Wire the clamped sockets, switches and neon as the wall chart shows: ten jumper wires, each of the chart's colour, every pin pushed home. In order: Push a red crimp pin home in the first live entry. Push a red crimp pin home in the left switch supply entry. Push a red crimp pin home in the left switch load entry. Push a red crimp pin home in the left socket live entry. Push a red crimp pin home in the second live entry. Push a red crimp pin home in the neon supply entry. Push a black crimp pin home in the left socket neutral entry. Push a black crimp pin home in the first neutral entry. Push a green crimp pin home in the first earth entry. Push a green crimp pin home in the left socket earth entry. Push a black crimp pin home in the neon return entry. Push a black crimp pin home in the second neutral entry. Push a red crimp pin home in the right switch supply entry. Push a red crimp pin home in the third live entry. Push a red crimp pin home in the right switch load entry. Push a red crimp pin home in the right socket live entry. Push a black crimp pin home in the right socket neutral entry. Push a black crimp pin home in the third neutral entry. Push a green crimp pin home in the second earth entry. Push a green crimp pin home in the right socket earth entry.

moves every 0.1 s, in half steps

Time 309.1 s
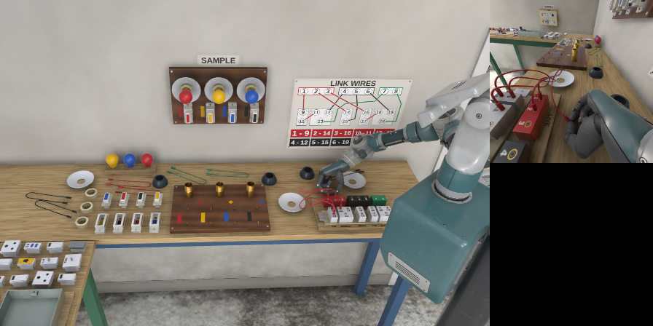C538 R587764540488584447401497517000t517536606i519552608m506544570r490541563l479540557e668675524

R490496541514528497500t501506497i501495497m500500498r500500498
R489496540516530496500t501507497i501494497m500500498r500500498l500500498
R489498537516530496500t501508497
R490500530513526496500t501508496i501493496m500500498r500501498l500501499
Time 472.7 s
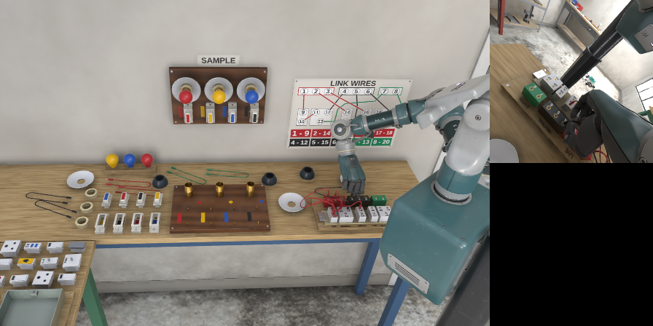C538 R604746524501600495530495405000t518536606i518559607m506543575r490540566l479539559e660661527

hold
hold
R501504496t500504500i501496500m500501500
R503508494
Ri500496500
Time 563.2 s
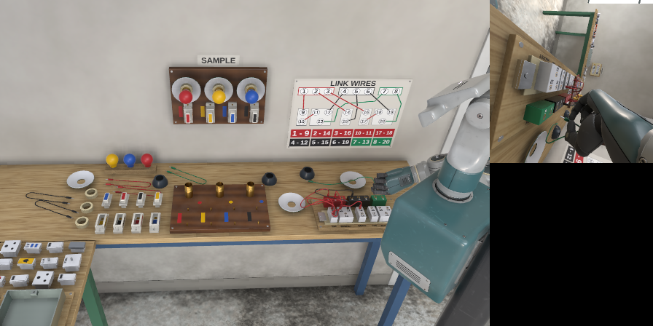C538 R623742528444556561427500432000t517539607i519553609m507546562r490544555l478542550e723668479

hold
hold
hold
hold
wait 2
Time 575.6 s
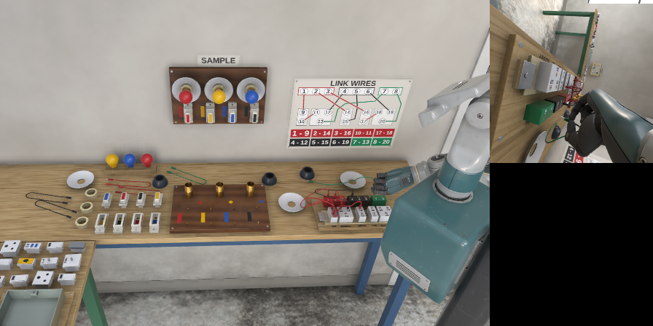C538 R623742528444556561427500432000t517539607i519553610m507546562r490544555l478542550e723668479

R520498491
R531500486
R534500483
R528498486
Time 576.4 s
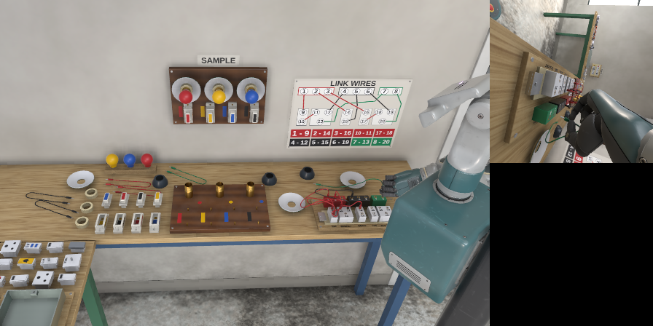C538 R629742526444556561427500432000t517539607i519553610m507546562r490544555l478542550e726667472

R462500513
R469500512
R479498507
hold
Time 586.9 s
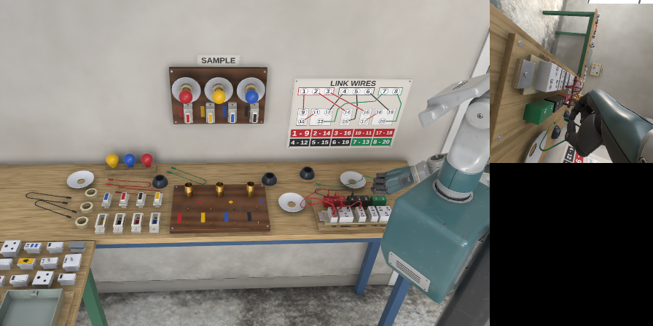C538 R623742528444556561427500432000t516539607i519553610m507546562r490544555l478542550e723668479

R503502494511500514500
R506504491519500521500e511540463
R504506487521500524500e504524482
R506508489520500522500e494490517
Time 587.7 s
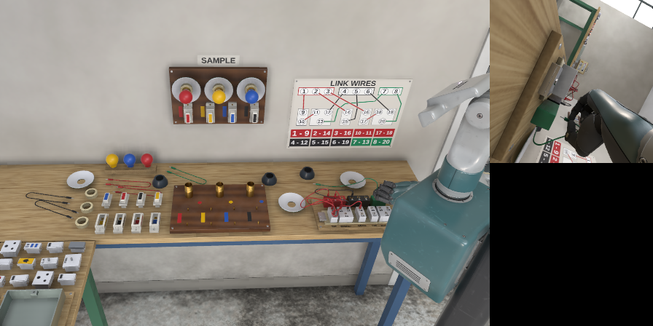C538 R625744526433524570427496432000t516539607i519553610m507546562r490544555l478542550e720667485

R504510499510502507500e478494537
R501508499
R499504499
hold
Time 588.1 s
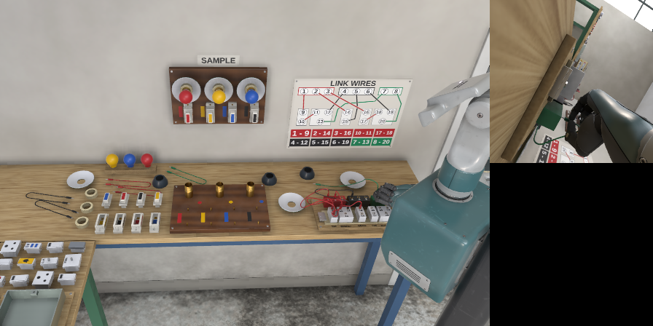C538 R625746526433519572426497432000t516539607i519553610m507546562r490544555l478542550e717667490

hold
hold
hold
hold
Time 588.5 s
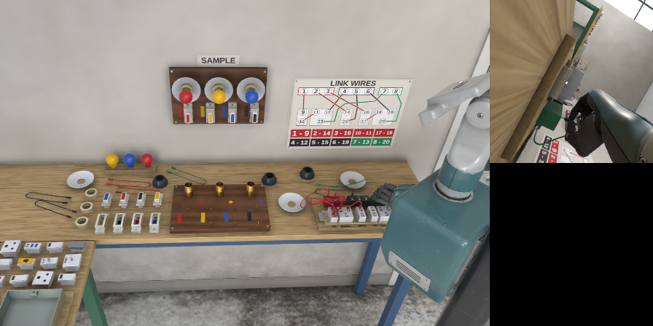C538 R625745526433519572426497432000t516539607i519553610m507546562r490544555l478542550e717667490

R499500496
hold
R497498497
hold
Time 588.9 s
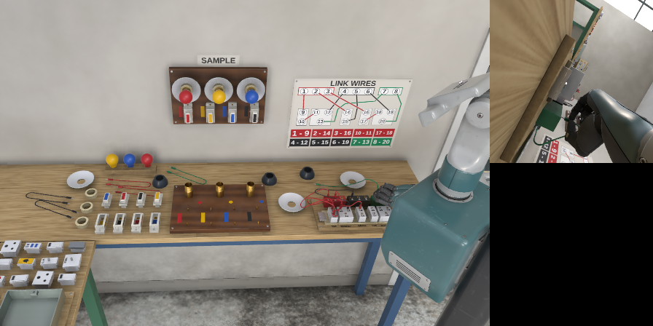C538 R625745526433519572426497432000t516539607i519553610m507546562r490544555l478542550e717667490

hold
hold
R500500497
hold
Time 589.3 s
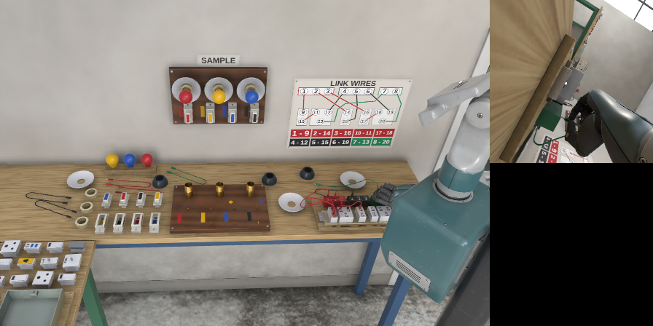C538 R625745526433519572426497432000t516539607i519553610m507546562r490544555l478542550e717667490

hold
R499502499
R497506500
R500508500
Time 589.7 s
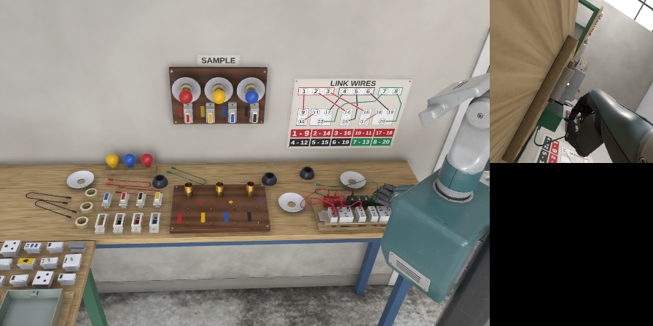C538 R625746526433519572426497432000t516539607i519553610m507546562r490544555l478542550e716667491

R499508499
R499506499i503484488m500499501
Rt504518488i504482486
Rt504520485i505480483
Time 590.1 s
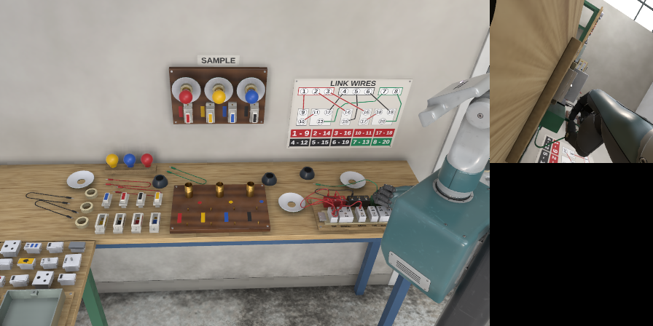C538 R625747526433519572427497432000t516539607i519553609m507545563r490544555l478542550e715667493

Rt504523483i505477480
Rt506526479i507475476
R500504500499500501500t506528478i507474475
R501506499497500503500
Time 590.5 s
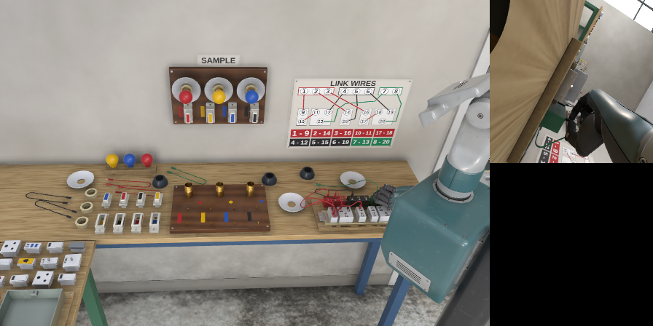C538 R625747526433519572427495432000t516539607i519553609m507545563r490544555l478542550e715667494

hold
R499502499
R499502499500500500500
hold
hold
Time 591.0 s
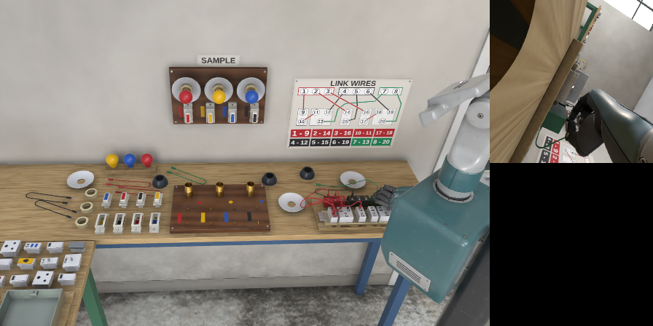C538 R625748526433518571427494432000t516539607i519553609m507545563r490544555l478542550e714667495

R499502499499500501500
R499504499496500504500
R499506499
hold
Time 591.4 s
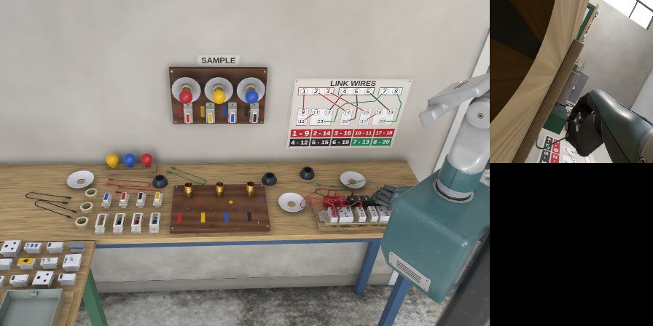C538 R625748526432518571427491432000t516539607i519553609m507545563r490544555l478542550e713667496

R499506499
hold
hold
hold
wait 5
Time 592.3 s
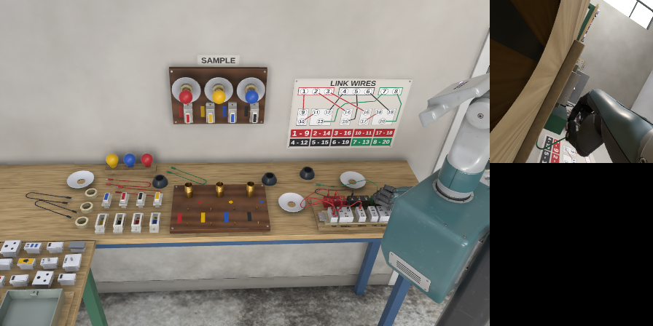C538 R625748526432518571427491432000t516539607i519553609m507545563r490544555l478542550e713667496

Ri507473475
R499502499t506524481i506476479m500500501r500499501l500499501
R499502499499500499500t504513490i503487489m500500502r500498503l501497503
R499498499491498492500t502501498i500501497m500499506r500496506l501496505
R499496499481498482500t501496499i499506498m500499510r500498509l501498508e527486467
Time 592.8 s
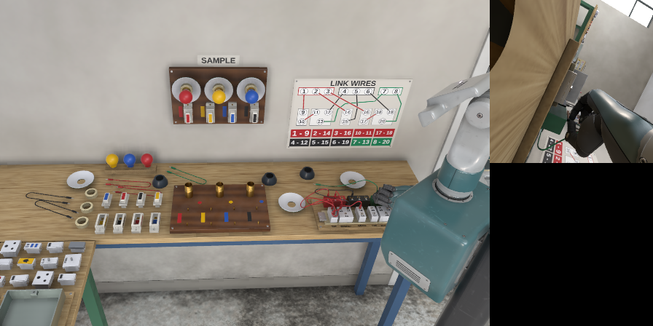C538 R625748526433524570427492432000t516539606i519555608m507544567r490540560l478539554e714667494

R499490499470496471500t502496500i499506499r500499507
R496486499463496463500t501496501
R499488501462496462500t501499500i500501500m500500502
R499490504464498465500
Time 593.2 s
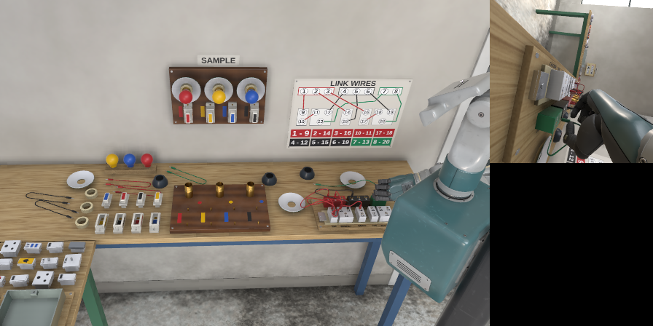C538 R625747526441557557427493432002t518535606i518559607m507543574r490540566l479539559e719662487

R499492504466498466500t500501500i500499500
R494490503466496466500
R493490501464496468500
R494492503464498468500
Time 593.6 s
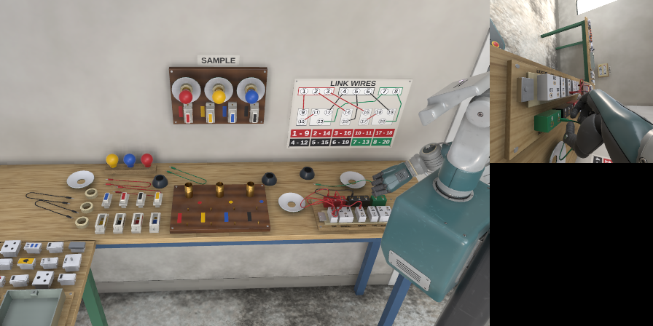C538 R625747526456581538427493432000t518536606i518559608m507543574r490540566l479539559e717657491

R493494501463498463500
R494494500460496461500
R496496501459498459500
R497498503460498461500e465552538
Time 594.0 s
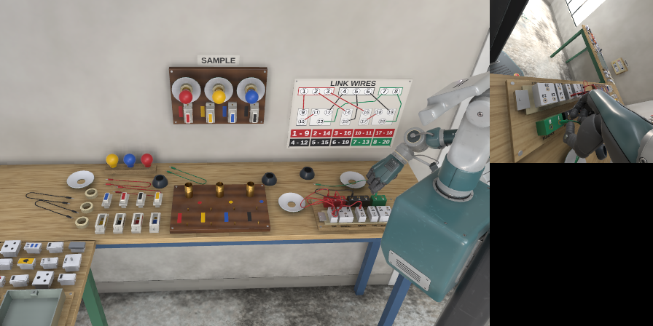C538 R625747526481597512427494432000t518536606i518559608m507543574r490540566l479539559e711663498

R497498503467500468500
R500498500477500475500
R500498497487500485500e485528510
Re499536496
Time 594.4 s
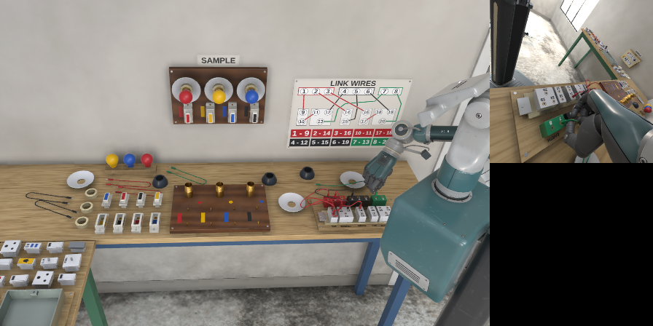C538 R625747526496600497427495432000t518536606i518559608m507543574r490540566l479539559e706671504

hold
R500498497500500500500
Rm499500500
hold
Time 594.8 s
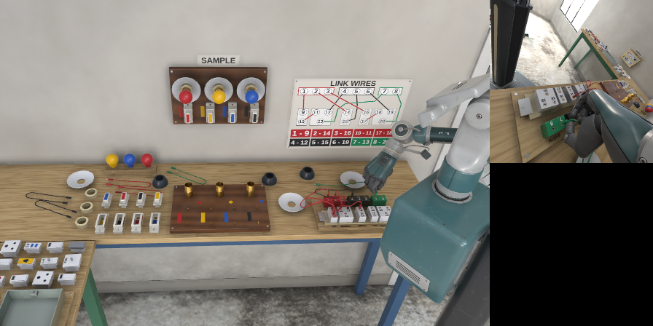C538 R626747526497600496427495432000t518536606i518559608m506543574r490540566l479539559e706674503

hold
R500502497t499501500i500498500
R501504496t500504500i501495500
hold
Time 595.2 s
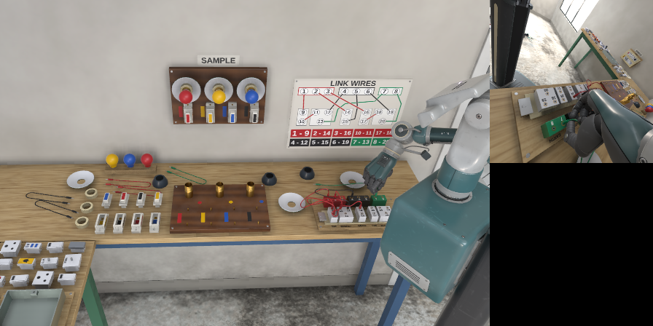C538 R626747525496600497427495432000t518538606i519556608m506543574r490540566l479539559e706674503

Rt500503500i500495500
R499500496t500503500i500495500
Rt500504500
R500504497i501495499
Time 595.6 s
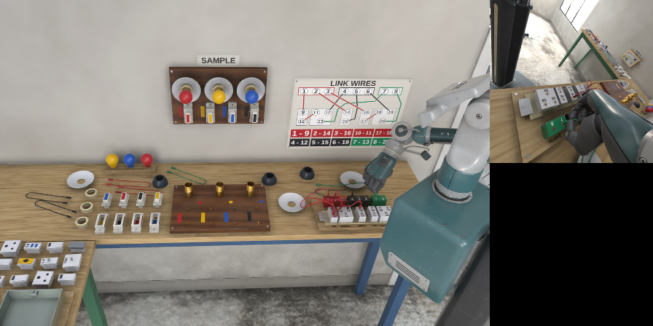C538 R626747525496600497427495432000t518540607i519553609m506543574r490540566l479539559e706674503

R499508499t500500499i500499499
R500516497t501511493i502489493m500501499r500500499l500500499
R500526497t503521485i504481485m501500497r500500497l501500497
R500532497t505526479i506476479
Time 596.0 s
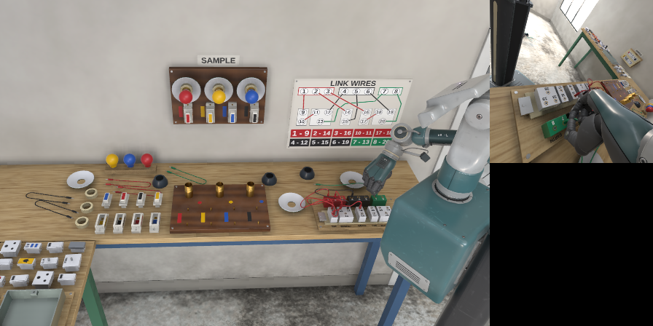C538 R625750525496600497427495432000t518541605i520552607m506543572r490540564l479539557e706675503

R503534497t504526480i505476480m500500497r500500497l501501497
R503530497m500500497r500500497l501500497
Ri506476482m500500497l500500498
Rm500500497r500500497l500500498
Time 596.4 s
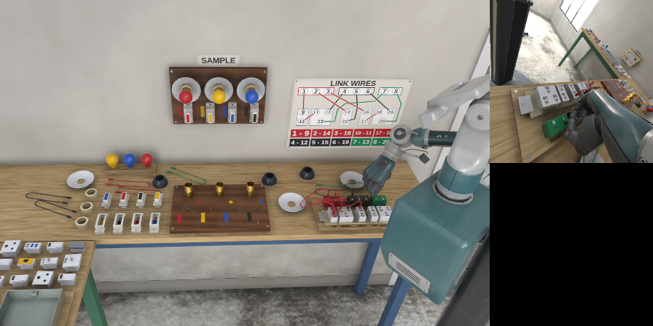C538 R625750525496600497427495432000t518541604i519552606m507543568r490540560l479539554e705676503

Rm500500497l500500498
Rm500500497r500501497l500501498
Rm500500497
Rm500501498l500501499
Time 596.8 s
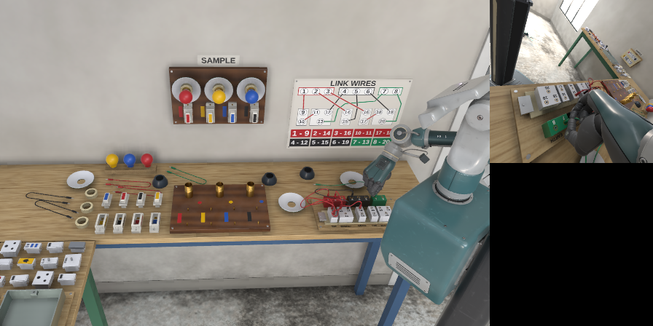C538 R625750525496600497427495432000t518541604i519552606m507544564r490541557l479540552e705676503

R503528497m500501498r499501499l500501499
R503530497m500501499
Rr500501499l500501499
Rr500501499
